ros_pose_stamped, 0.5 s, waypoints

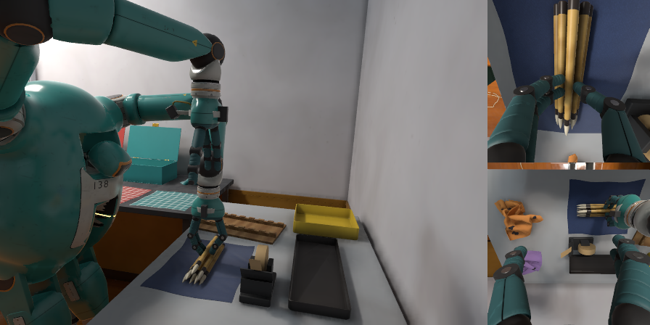R 463 -164 292, 0 0 -100, 0 100 0, 126, tips 0 -75 146, 12 74 147, -12 74 147. L 432 -2 40, 0 -1 -100, 100 -3 0, 12, tips 0 15 146, 12 -13 147, -12 -13 147. Base. Camera 640 -789 420, -15 98 -17, 99 15 5
right_pose: {position: {x: 0.4634, y: -0.1643, z: 0.2921}, orientation: {x: 0.000, y: 1.000, z: 0.000, w: 0.001}}
right_gripper: {position: 0.1261}
right_thumb: {thumb_x: 0.0000, thumb_y: -0.0749, thumb_z: 0.1456}
right_index: {index_x: 0.0115, index_y: 0.0736, index_z: 0.1467}
right_middle: {middle_x: -0.0115, middle_y: 0.0736, middle_z: 0.1467}
left_pose: {position: {x: 0.4318, y: -0.0018, z: 0.0404}, orientation: {x: 0.718, y: 0.696, z: -0.001, w: 0.003}}
left_gripper: {position: 0.0116}
left_thumb: {thumb_x: 0.0000, thumb_y: 0.0153, thumb_z: 0.1459}
left_index: {index_x: 0.0115, index_y: -0.0134, index_z: 0.1471}
left_middle: {middle_x: -0.0115, middle_y: -0.0133, middle_z: 0.1472}
base: {forward: 0.0000, left: 0.0000, turn_left: 0.000}

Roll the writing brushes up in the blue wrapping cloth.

left_pose: {position: {x: 0.4317, y: -0.0018, z: 0.0414}, orientation: {x: 0.718, y: 0.696, z: -0.001, w: 0.003}}
left_gripper: {position: 0.0155}
left_thumb: {thumb_x: 0.0000, thumb_y: 0.0171, thumb_z: 0.1459}
left_index: {index_x: 0.0115, index_y: -0.0150, index_z: 0.1471}
left_middle: {middle_x: -0.0115, middle_y: -0.0159, middle_z: 0.1463}
base: {forward: -0.0001, left: 0.0000, turn_left: 0.000}
